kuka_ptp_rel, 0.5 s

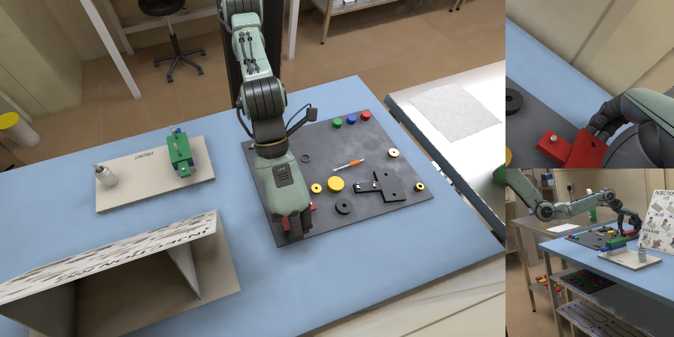R joints -19 24 75 6 -62 -10, 695 255 41, 1 0 -100, 88 47 1, 80, tips 20 6 149, 31 104 150, 8 105 149, -13 50 69. Torso joints 751. Base. Camera 936 246 600, -51 -14 -85, -20 98 -4

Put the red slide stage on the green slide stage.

PTP_REL {A1 7.53, A2 -4.41, A3 18.67, A4 4.11, A5 -15.67, A6 -5.94}
GRIP(65.1)
SET_ring({ring_x 0.0, ring_y 1.9, ring_z -0.5})
